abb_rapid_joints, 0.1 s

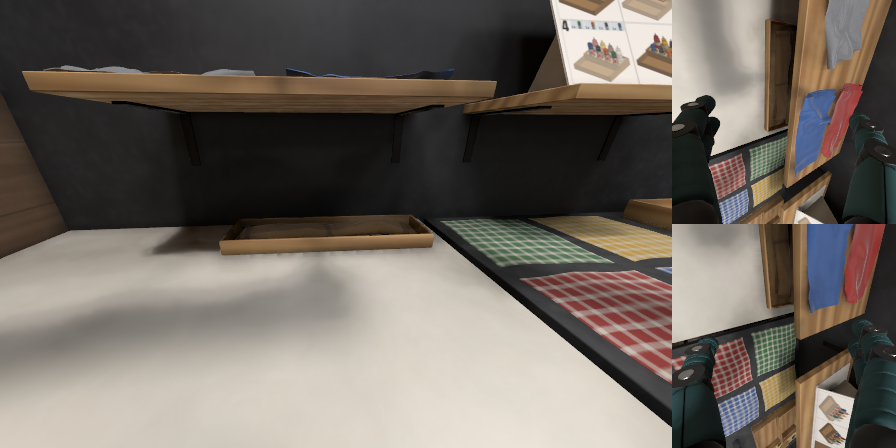R joints 148 81 -104 120 100 -75 66, 448 -203 417, 58 1 -82, 82 0 58, 126, tips 0 -76 145, 12 74 147, -12 74 147. L joints 122 52 -64 109 88 -99 -95, 450 52 419, 58 0 -82, 82 1 58, 126, tips 0 75 145, 12 -74 147, -12 -74 146. Torso joints 478. Base. Head -5 22. Camera 200 -8 250, 92 -8 -38, -9 -100 0
T_ROB_R: MoveAbsJ [148.1,81.4,-103.9,119.8,100.5,-74.5,65.6], vmax, fine, tool0;
T_ROB_R: g_MoveTo 126.1;
T_ROB_R: Set_thumb [0.0,-75.6,145.1];
T_ROB_R: Set_index [11.5,74.2,146.5];
T_ROB_R: Set_middle [-11.5,73.9,146.8];
T_ROB_L: MoveAbsJ [121.7,52.0,-64.1,109.4,88.3,-98.9,-95.0], vmax, fine, tool0;
T_ROB_L: g_MoveTo 126.1;
T_ROB_L: Set_thumb [0.0,75.1,145.1];
T_ROB_L: Set_index [11.5,-74.1,146.5];
T_ROB_L: Set_middle [-11.5,-73.7,146.5];
Set_torso [478.4];
Set_base [0.0,0.0,0.0];
Set_head [-5.0,22.1];

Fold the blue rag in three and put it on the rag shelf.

T_ROB_R: MoveAbsJ [148.1,81.5,-103.9,119.9,100.7,-74.7,65.5], vmax, fine, tool0;
T_ROB_R: Set_thumb [0.0,-75.8,145.2];
T_ROB_R: Set_index [11.5,73.7,146.2];
T_ROB_R: Set_middle [-11.5,73.9,146.1];
T_ROB_L: MoveAbsJ [121.7,52.1,-64.0,109.4,88.6,-99.0,-95.2], vmax, fine, tool0;
T_ROB_L: Set_thumb [0.0,74.4,145.8];
T_ROB_L: Set_index [11.5,-74.2,146.4];
T_ROB_L: Set_middle [-11.5,-73.9,146.4];
Set_base [0.0,0.1,0.0];
